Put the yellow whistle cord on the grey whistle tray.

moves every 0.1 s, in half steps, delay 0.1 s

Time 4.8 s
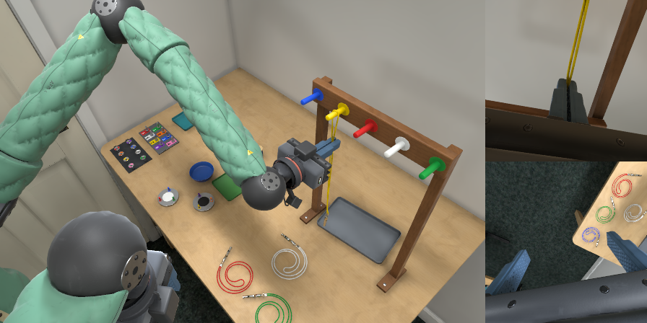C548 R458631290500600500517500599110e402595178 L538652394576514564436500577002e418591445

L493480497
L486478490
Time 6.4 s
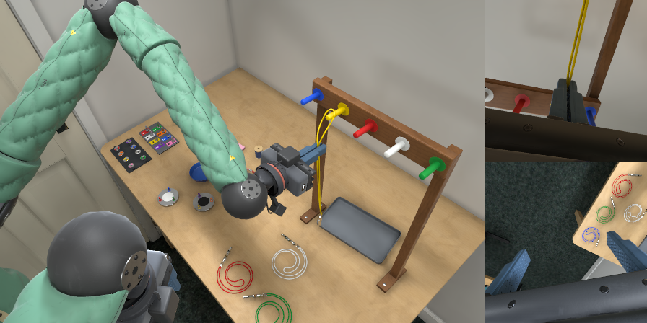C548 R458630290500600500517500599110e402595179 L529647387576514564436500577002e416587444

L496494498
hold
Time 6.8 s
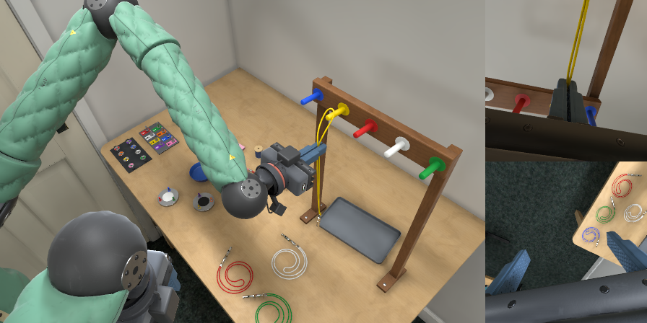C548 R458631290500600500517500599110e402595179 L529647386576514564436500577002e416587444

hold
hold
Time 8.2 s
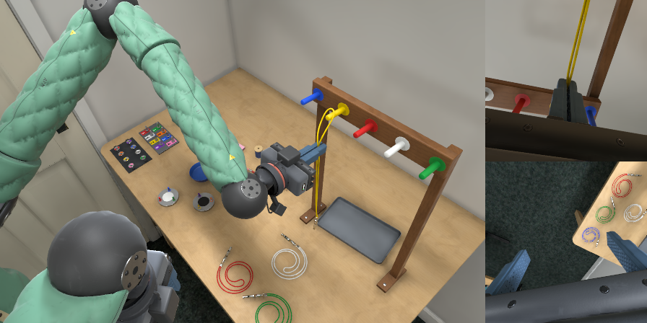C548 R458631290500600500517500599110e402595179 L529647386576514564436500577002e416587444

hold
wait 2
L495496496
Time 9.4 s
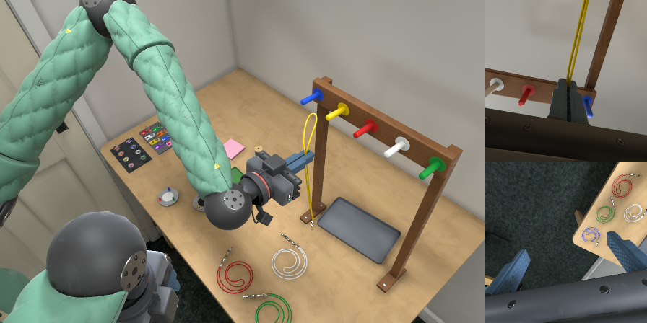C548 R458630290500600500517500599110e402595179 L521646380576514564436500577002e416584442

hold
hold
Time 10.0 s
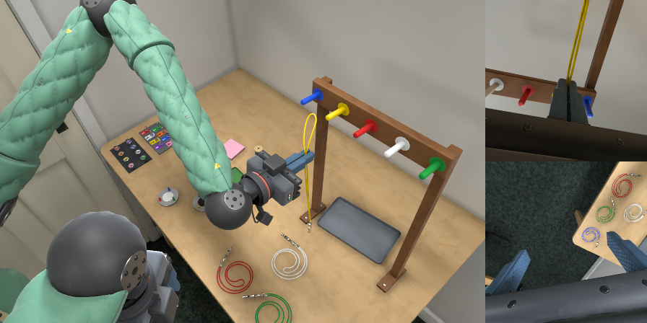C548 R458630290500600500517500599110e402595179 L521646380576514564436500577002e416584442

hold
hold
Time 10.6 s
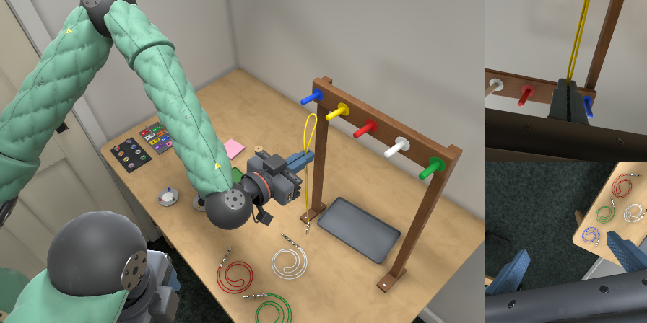C548 R458631290500600500517500599110e402595179 L521646381576514564436500577002e416584442

hold
hold
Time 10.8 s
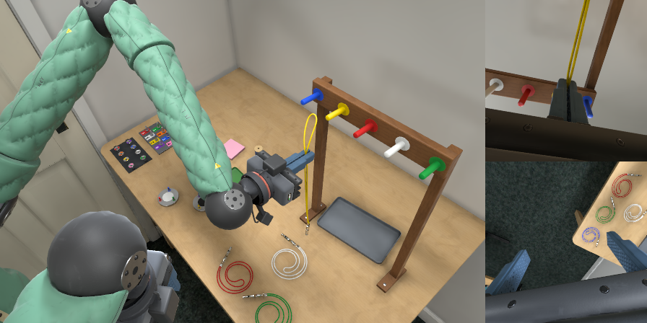C548 R458631290500600500517500599110e402595179 L521646381576514564436500577002e416584442

hold
hold
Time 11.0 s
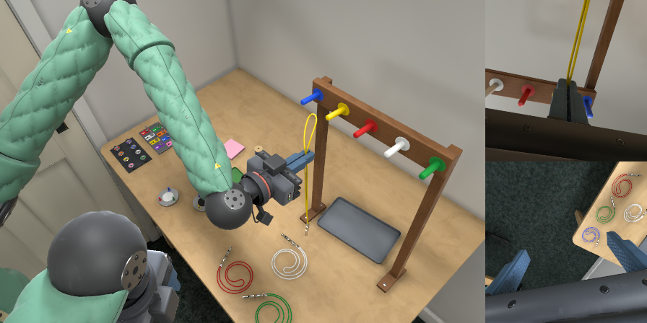C548 R458631290500600500517500599110e402595179 L521646381576514564436500577002e416584442

hold
hold
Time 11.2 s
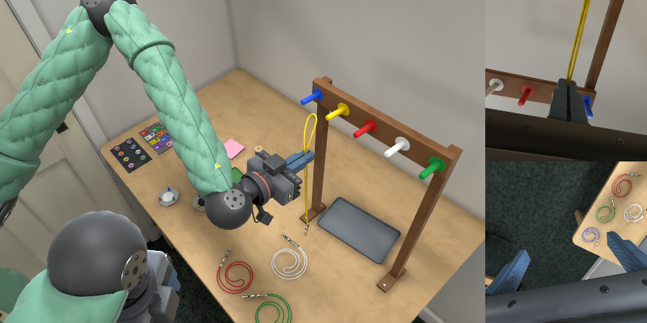C548 R458631290500600500517500599110e402595179 L521646381576514564436500577002e416584442

hold
hold
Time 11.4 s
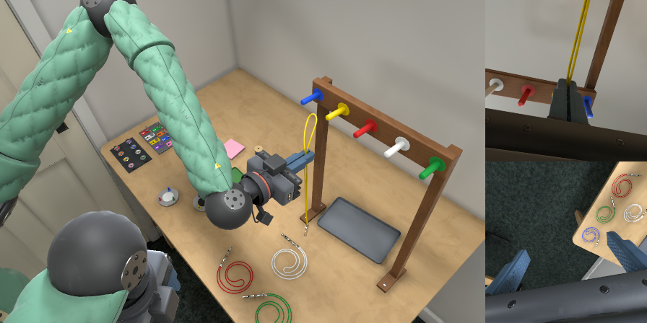C548 R458631290500600500517500599110e402595179 L521646381576514564436500577002e416584442

hold
hold
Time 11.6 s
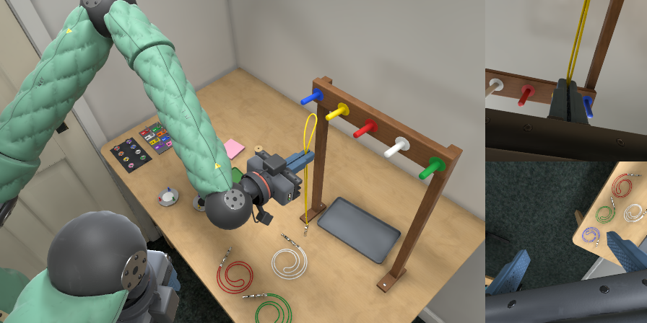C548 R458631290500600500517500599110e402595179 L521646381576514564436500577002e416584442

hold
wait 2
L504522510499502503500
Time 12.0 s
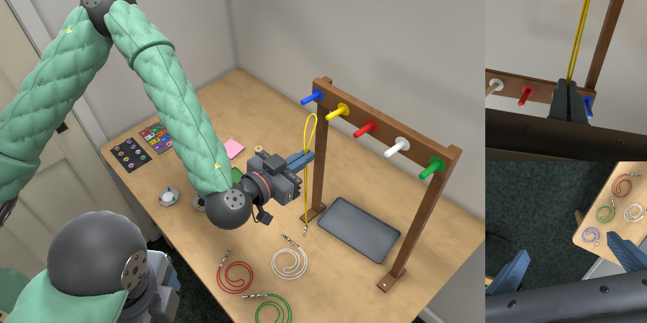C548 R458631290500600500517500599110e402595179 L521646381576514564436500577002e416584442

L511548521
L519556533502502503500
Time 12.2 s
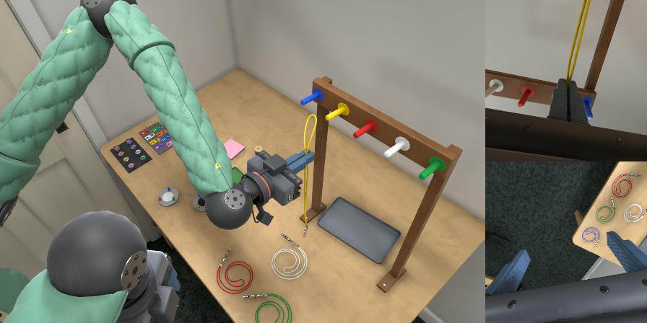C548 R458630290500600500517500599110e402595179 L522648381576514563436499577002e416585443

L525548539503504508500
L531534542504506510500
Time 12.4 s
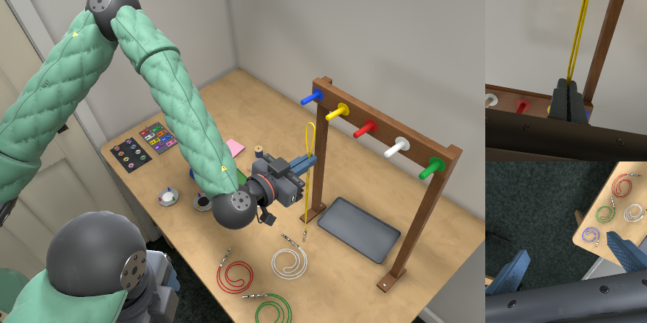C548 R458630290500600500517500599110e402595179 L523653384576515563437499577002e418589444

L534524542504506510500
L540518541502506511500
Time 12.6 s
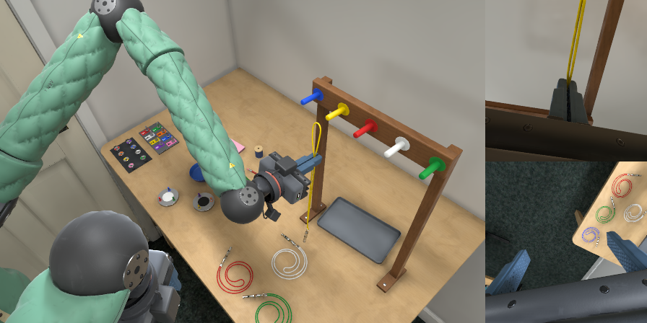C548 R459631290500600500517500599110e402595179 L527658389577517562438496578002e417591447

L544512539503506512500
L550512534504508514500
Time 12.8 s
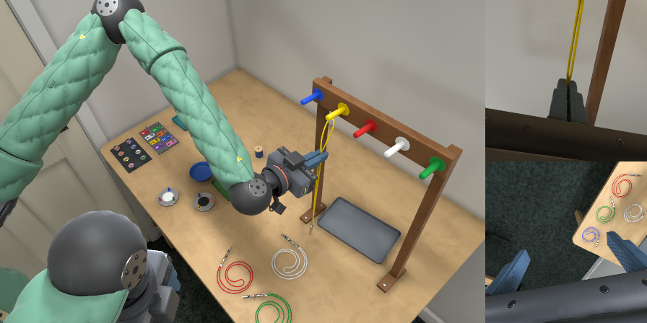C548 R458630290500600500517500599110e402595178 L533661395578520560441492580002e417593449

L552514526504508514500
L554522513505508516500
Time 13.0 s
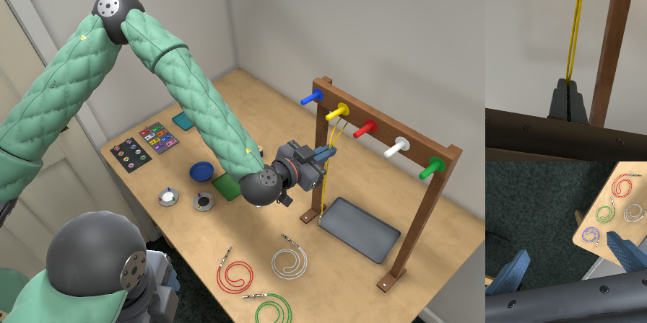C548 R458630290500600500517500599110e402595178 L537663398578522559442488581002e417594450

L554528503505510516500
L550524492504510517500
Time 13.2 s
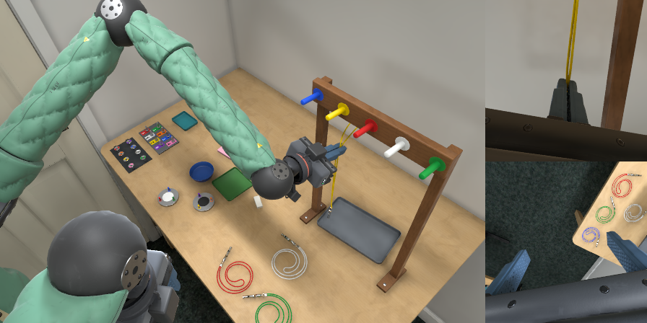C548 R458631290500600500517500599110e402595178 L543665401578526557446484582002e419595449

R496496498 L549518483504510517500
L548508472505510518500
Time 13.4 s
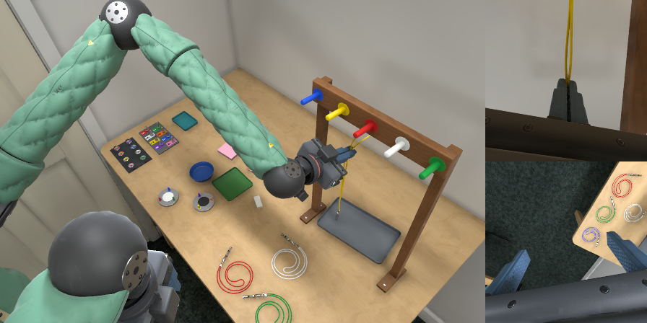C548 R458631290500600500517500599110e402595178 L550669401579529554450479584002e421596447

L547504465505510518500
L542498459503510519500
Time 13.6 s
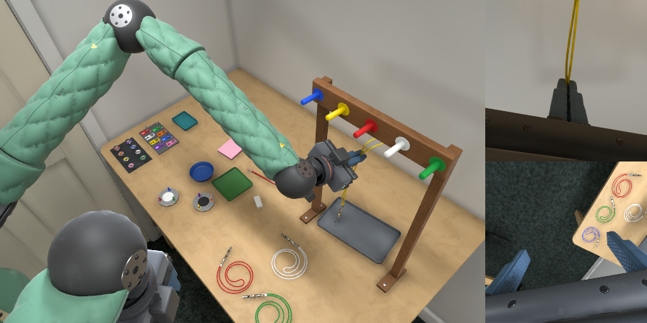C548 R458630290500600500517500599110e402595178 L557671398578535551456473586002e424596443

L540500458504510521500e541530464
L535498459503510519500e540536470
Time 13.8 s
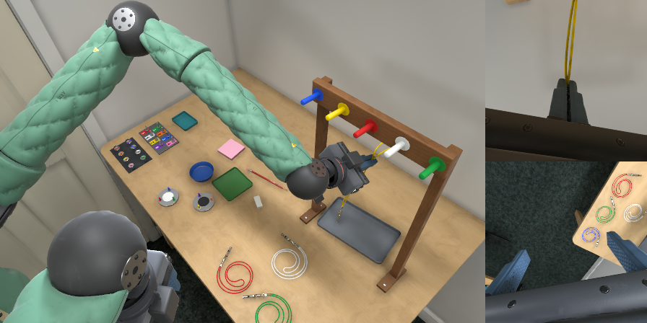C548 R458630290500600500517500599110e402595178 L561672395578539550460470586002e427596438

L532502465501512521500
L527502468502512522500
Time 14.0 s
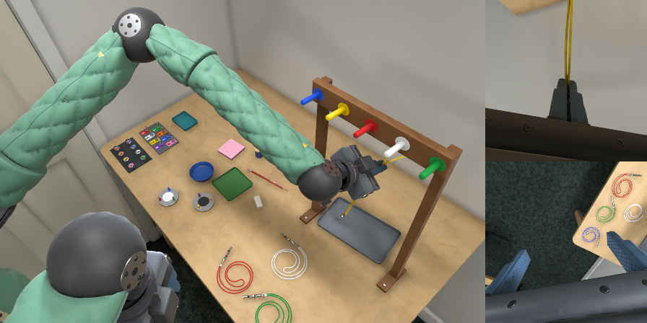C548 R458630290500600500517500599110e402595179 L566672390576545548466465587002e430599436

L521508470502512522500
L515520479502512522500
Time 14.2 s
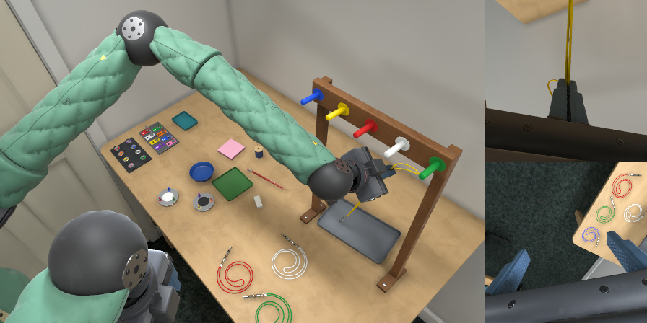C548 R458630290500600500517500599110e402595179 L570673386573552544474462589002e432599432

L509536487502512522500
L504552495502512525500
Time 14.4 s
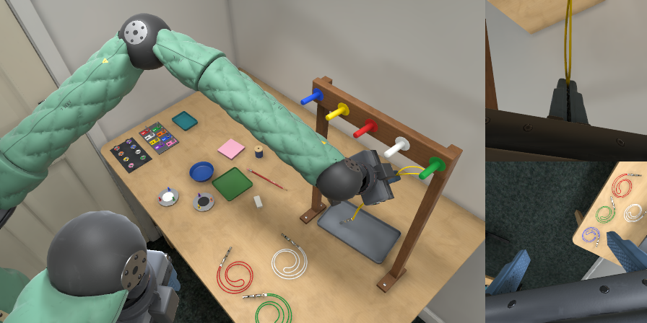C548 R458630290500600500517500599110e402595178 L572675384570558541482459589002e434599430

L499566503500510526500
L495578510500510526500
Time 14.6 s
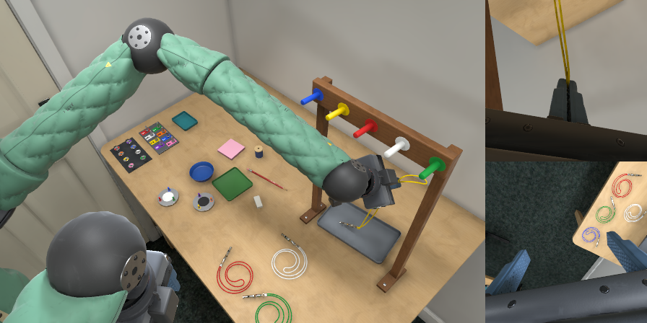C548 R458630290500600500517500599110e402595179 L573681383567564538490457590002e436602429

L487588517502512525500
L480594525500512526500
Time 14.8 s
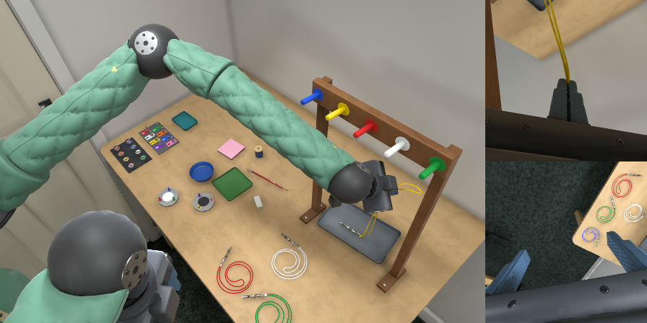C548 R458630290500600500517500599110e402595179 L573690384561570536498456590002e438605429

L473596529500510526500
L468594535499510524500e519564512
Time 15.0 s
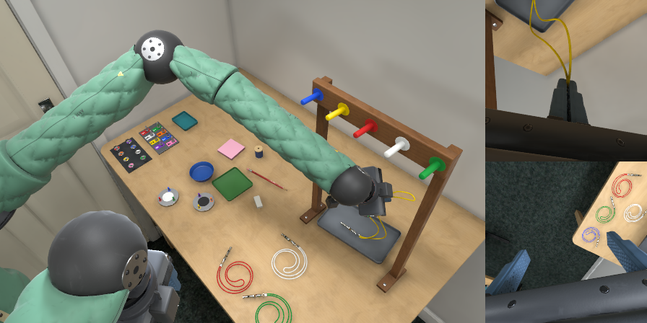C548 R458630290500600500517500599110e402595179 L572699386557575534504456590002e439610430

L463592538497510525500
L458590541497510525500e513550509
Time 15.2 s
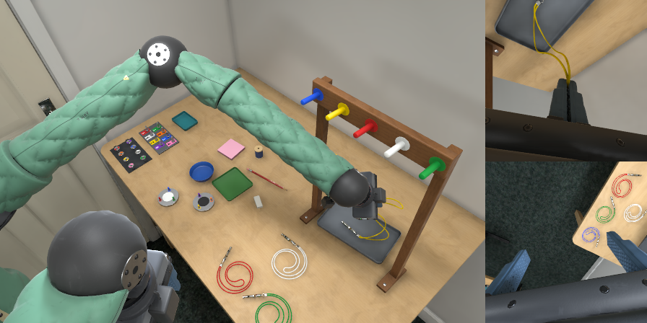C548 R458630290500600500517500599110e402595179 L569710389551580532512457589002e440615433

L455586541499510524500e515530493
L453580537501508523500e515520483
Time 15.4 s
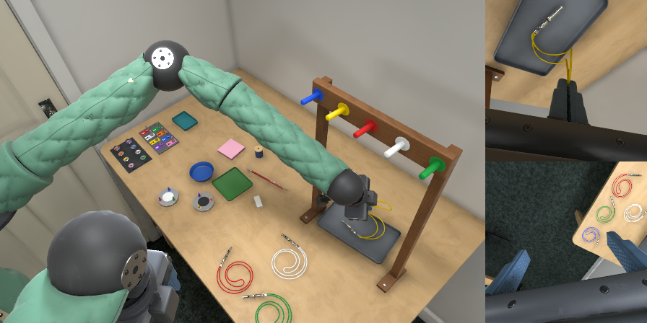C548 R458630290500600500517500599110e402595178 L564723395542586528521460589002e440619436

L453574535500508522500e518518479
L456568531498508520500e520518475
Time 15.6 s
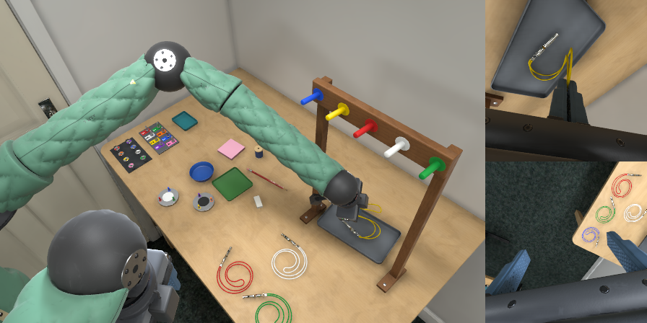C548 R458630290500600500517500599110e402595178 L560730399537589527526462589002e440619436

L460562523499508517500e523514466
L468552513499506517500e528514454
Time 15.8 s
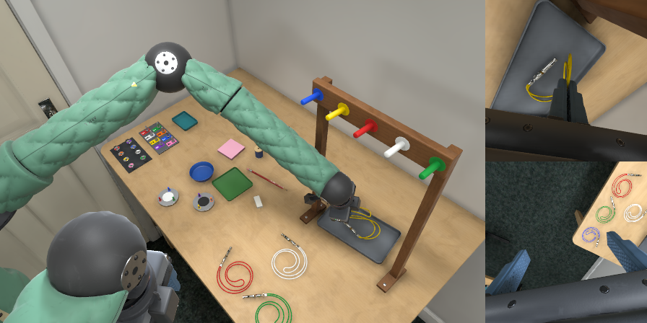C548 R458630290500600500517500599110e402595178 L556739403531592525532465588002e441619435

L476538503500504514500e530514450
L483526499499504510500e528514454
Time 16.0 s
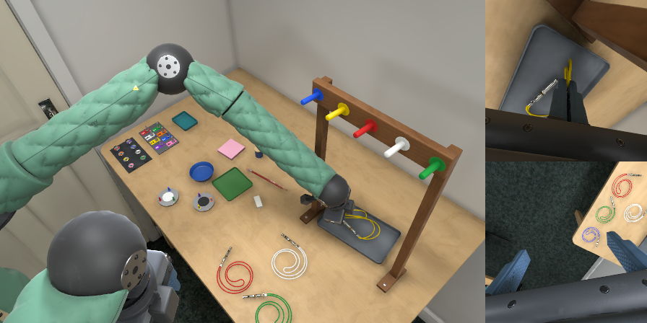C548 R458630290500600500517500599110e402595178 L551747405524594524538468587002e442619431

L491512496500502507500e521514463
L493502497e518522477
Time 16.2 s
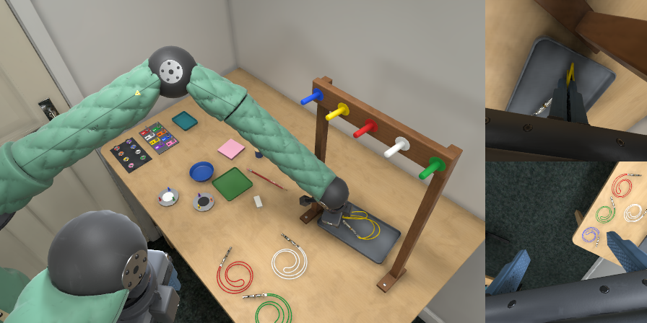C548 R458630290500600500517500599110e402595178 L549751405521595523540470586002e444618427

Le513522487
hold
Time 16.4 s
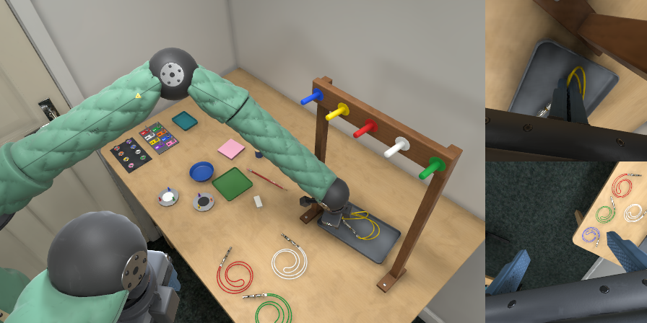C548 R458630290500600500517500599110e402595178 L549752405519595523541471586002e445617425

hold
L499496498500502500500
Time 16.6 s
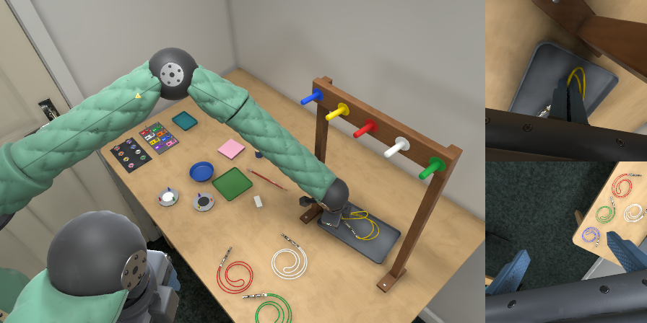C548 R458630290500600500517500599110e402595178 L549752405519595523541471586002e445617425

hold
L496496498500500500500
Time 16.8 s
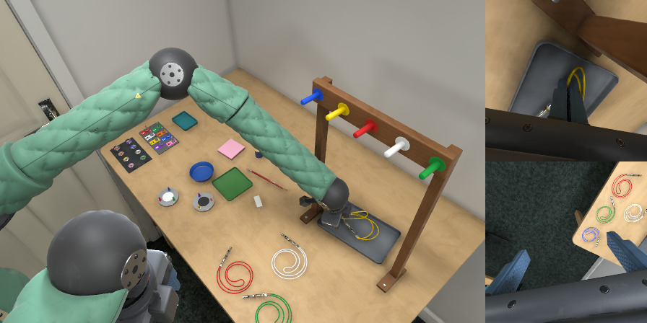C548 R458630290500600500517500599110e402595178 L549752405519595523542471586002e445618425

hold
L497494499
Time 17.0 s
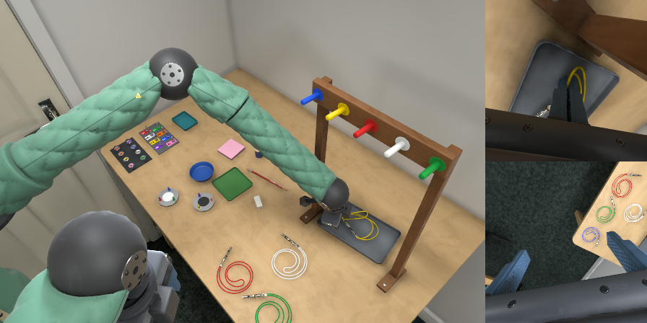C548 R458630290500600500517500599110e402595178 L549752405519595523542471586002e445618425

hold
hold
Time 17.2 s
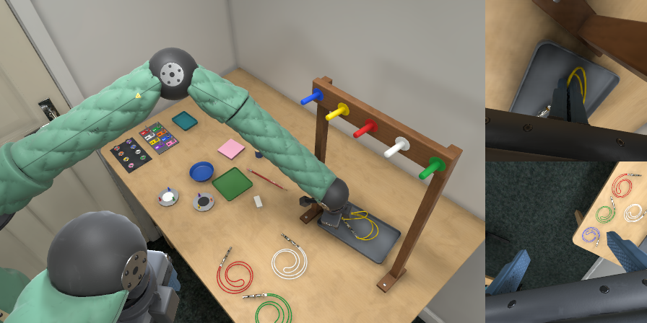C548 R458630290500600500517500599110e402595178 L549752405519595523542471586002e444618425

hold
hold
hold
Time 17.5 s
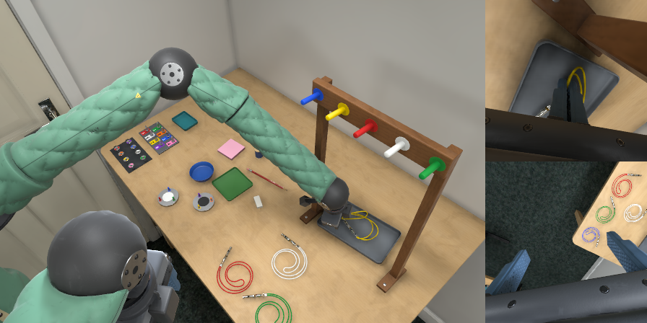C548 R458630290500600500517500599110e402595178 L549752405519595523542471586002e444618425

hold
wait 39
L488496489e508522497
